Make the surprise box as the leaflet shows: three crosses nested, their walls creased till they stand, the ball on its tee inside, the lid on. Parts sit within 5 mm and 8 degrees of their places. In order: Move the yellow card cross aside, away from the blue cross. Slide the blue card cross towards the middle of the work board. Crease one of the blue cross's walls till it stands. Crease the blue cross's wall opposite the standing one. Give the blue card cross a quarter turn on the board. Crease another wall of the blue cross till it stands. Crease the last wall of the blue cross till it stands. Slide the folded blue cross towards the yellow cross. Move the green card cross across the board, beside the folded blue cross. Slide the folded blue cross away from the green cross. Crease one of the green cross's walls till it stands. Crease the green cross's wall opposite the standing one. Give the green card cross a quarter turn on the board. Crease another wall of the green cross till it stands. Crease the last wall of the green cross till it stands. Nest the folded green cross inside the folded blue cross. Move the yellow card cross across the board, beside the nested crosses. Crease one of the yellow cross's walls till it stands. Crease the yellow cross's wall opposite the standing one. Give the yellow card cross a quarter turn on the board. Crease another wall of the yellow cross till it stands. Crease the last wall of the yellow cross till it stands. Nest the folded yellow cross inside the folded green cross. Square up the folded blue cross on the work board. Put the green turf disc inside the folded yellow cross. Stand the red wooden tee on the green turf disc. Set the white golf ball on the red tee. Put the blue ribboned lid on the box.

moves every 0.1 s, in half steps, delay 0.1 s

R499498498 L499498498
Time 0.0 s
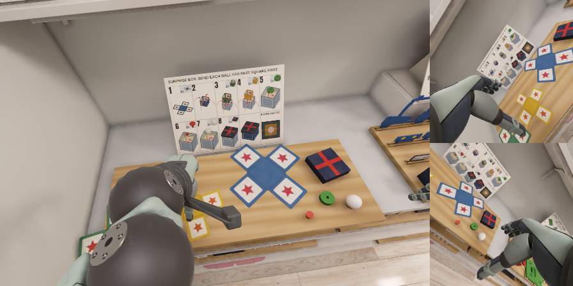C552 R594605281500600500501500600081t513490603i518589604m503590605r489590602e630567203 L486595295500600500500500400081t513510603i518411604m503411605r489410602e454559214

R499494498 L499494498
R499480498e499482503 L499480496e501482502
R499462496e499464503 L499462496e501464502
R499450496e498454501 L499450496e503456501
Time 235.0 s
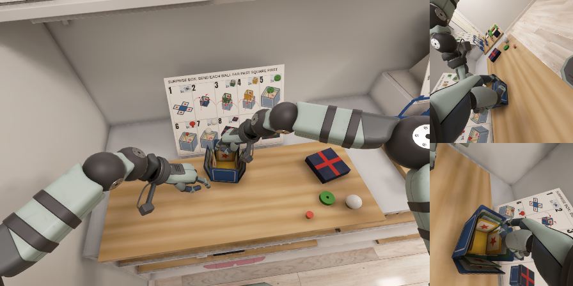C552 R509646351503599489418509557000t528566579i525593602m505534554r491532549e584578305 L478639316500600500407500462000t528434579i524408602m504467553r492468549e422577250

R503488503477500506500
R503494503480500502500
R501498504482500502500
R503498501489500504500
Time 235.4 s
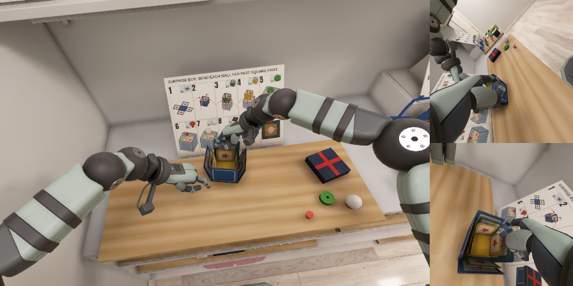C552 R509644352501596472418516555000t528566579i525593602m505534554r491532549e580581306 L478639316500600500407500462000t528434579i524408602m504467553r492468549e422577249

hold
R503498497
R503498497500500500500
hold
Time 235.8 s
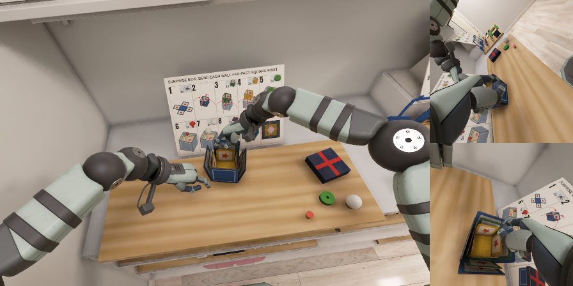C552 R509644352500596471418516554000t528566579i525593602m505534554r491532549e580581306 L478639316500600500407500462000t528434579i524408602m504467553r492468549e422577249

hold
R501500497
hold
hold
R503502497
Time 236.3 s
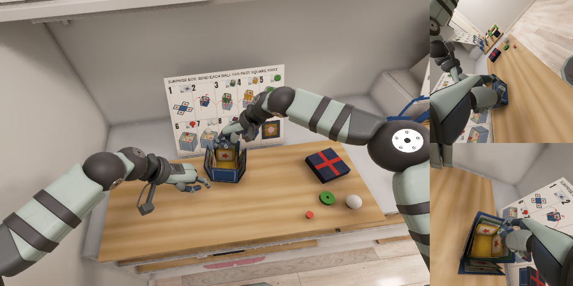C552 R509644352500596470418517554000t528566579i525593602m505534554r491532549e580581306 L478639316500600500407500462000t528434579i524408602m504467553r492468549e422577249

hold
hold
hold
R539474490511490501500 L492508540500492500500
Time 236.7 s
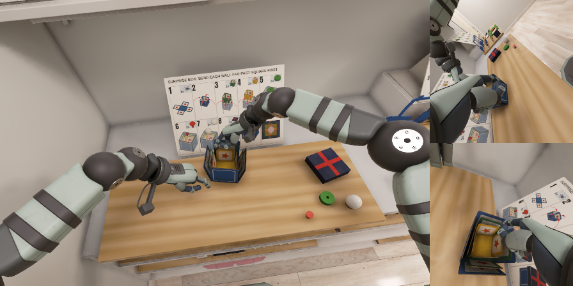C552 R509645352500596470418517554000t528566579i525593602m505534554r491532549e580581306 L478639316500600500407500462000t528434579i524408602m504467553r492468549e422577249

R576454482521482501500 L483518583500484500500
R603466479527480504500e623472490 L482524600500480500500
R606496476525480505500e623494485 L482524599500480500500
R594530478524480503500e606514484 L479524597500480500500
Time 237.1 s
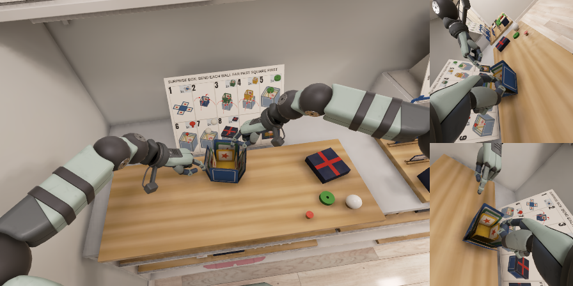C552 R528639348500599488410506544000t528566579i525593602m505534554r491532549e605576303 L473644336500600499413500450000t528434579i524408602m504467553r492468549e429577262

R574552480523480501500 L479522591502480499500
R542540486515486501500 L487512557
R515514493 L495502518
hold
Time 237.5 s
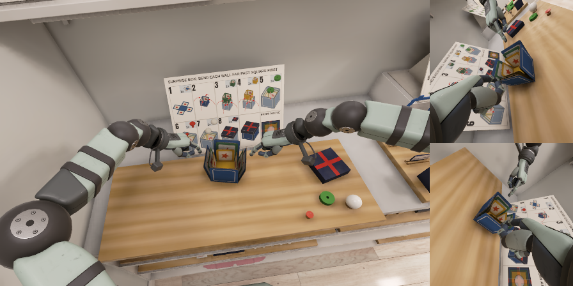C552 R538647347500600500406499535000t528566579i525593602m505534554r491532549e617579301 L470647349501600499418500443000t528434579i524408602m504467553r492468549e434580271

hold
hold
hold
L503500501
